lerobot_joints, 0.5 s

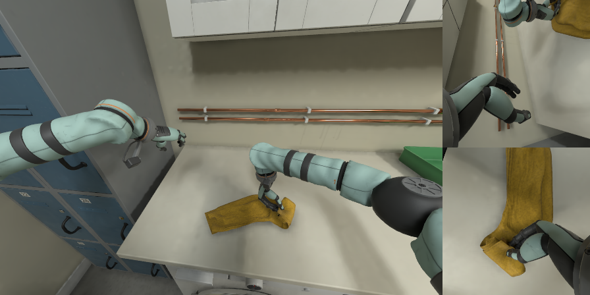R joints 98 23 -85 64 131 -117 26, 513 -70 27, -23 -77 -60, 17 57 -80, 4, tips 13 31 104, 18 49 106, 3 48 105. L joints 73 94 -44 123 90 -67 18, 524 297 225, 47 34 -81, -67 74 -8, 39, tips 12 -13 105, 18 -65 105, 3 -65 106. Torso joints 214. Base. Head 15 24. Camera 167 25 481, 81 23 -54, 25 -97 -4
{"right_j1.pos": 98.0, "right_j2.pos": 23.3, "right_j3.pos": -85.5, "right_j4.pos": 64.1, "right_j5.pos": 131.1, "right_j6.pos": -116.5, "right_j7.pos": 26.2, "right_grip.pos": 6, "right_thumb_x.pos": 13.0, "right_thumb_y.pos": 31.4, "right_thumb_z.pos": 104.3, "right_index_x.pos": 18.2, "right_index_y.pos": 49.0, "right_index_z.pos": 105.7, "right_middle_x.pos": 3.4, "right_middle_y.pos": 48.0, "right_middle_z.pos": 104.9, "left_j1.pos": 72.6, "left_j2.pos": 94.2, "left_j3.pos": -44.1, "left_j4.pos": 122.9, "left_j5.pos": 90.2, "left_j6.pos": -66.5, "left_j7.pos": 18.5, "left_grip.pos": 48, "left_thumb_x.pos": 12.4, "left_thumb_y.pos": -13.4, "left_thumb_z.pos": 104.6, "left_index_x.pos": 17.6, "left_index_y.pos": -65.0, "left_index_z.pos": 105.2, "left_middle_x.pos": 3.2, "left_middle_y.pos": -65.0, "left_middle_z.pos": 105.5, "t1.pos": 214.4, "forward.pos": 0.0, "left.pos": 0.0, "turn_left.pos": 0.0, "pan.pos": 14.9, "tilt.pos": 24.0}

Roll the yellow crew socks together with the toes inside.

{"right_j1.pos": 91.8, "right_j2.pos": 33.6, "right_j3.pos": -75.9, "right_j4.pos": 77.6, "right_j5.pos": 120.8, "right_j6.pos": -101.5, "right_j7.pos": 20.9, "right_grip.pos": 26, "right_thumb_x.pos": 13.1, "right_thumb_y.pos": 22.3, "right_thumb_z.pos": 104.4, "right_index_x.pos": 17.3, "right_index_y.pos": 55.6, "right_index_z.pos": 105.7, "right_middle_x.pos": 3.5, "right_middle_y.pos": 58.2, "right_middle_z.pos": 105.7, "left_j1.pos": 72.6, "left_j2.pos": 94.2, "left_j3.pos": -44.1, "left_j4.pos": 122.9, "left_j5.pos": 90.2, "left_j6.pos": -66.5, "left_j7.pos": 18.5, "left_grip.pos": 49, "left_thumb_x.pos": 12.5, "left_thumb_y.pos": -13.2, "left_thumb_z.pos": 104.6, "left_index_x.pos": 17.6, "left_index_y.pos": -64.4, "left_index_z.pos": 105.2, "left_middle_x.pos": 3.3, "left_middle_y.pos": -65.1, "left_middle_z.pos": 105.5, "t1.pos": 214.4, "forward.pos": -0.1, "left.pos": 0.0, "turn_left.pos": 0.0, "pan.pos": 14.9, "tilt.pos": 24.1}
